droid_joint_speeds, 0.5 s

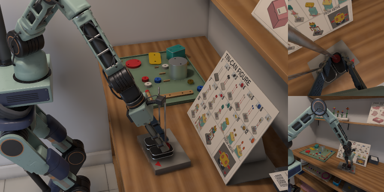R joints 54 39 4 103 42 21 -76, 467 -411 73, 45 -10 -89, -21 -98 0, 42. Torso joints 344. Base. Camera 222 -1551 1012, 14 83 -54, 98 -18 -4

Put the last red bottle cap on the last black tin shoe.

[0.00, -0.23, -0.10, 0.21, -0.16, 0.20, 0.03, 0.70, 0.000, 0.000, 0.000, 0.000]
